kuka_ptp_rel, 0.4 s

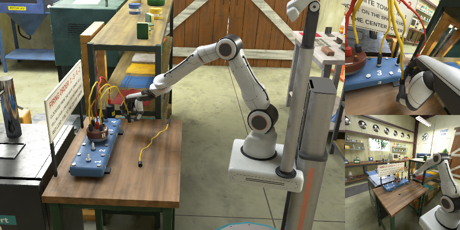R joints 16 26 105 -120 -7 143, 753 -130 95, 23 21 -95, 88 -46 11, 2, tips 23 49 153, 29 82 157, 9 62 91, -14 58 81, -31 58 73. Torso joints 529. Base. Camera 121 1640 1007, 20 -88 -43, -97 -23 2

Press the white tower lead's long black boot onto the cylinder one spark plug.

PTP_REL {A1 -7.69, A2 -6.28, A3 6.21, A4 9.17, A5 6.49, A6 -2.72}
GRIP(0.0)
SET_middle({middle_x 0.0, middle_y 1.2, middle_z -1.1})
SET_ring({ring_x 0.4, ring_y 1.7, ring_z -1.1})
SET_little({little_x -0.6, little_y 1.1, little_z -0.9})
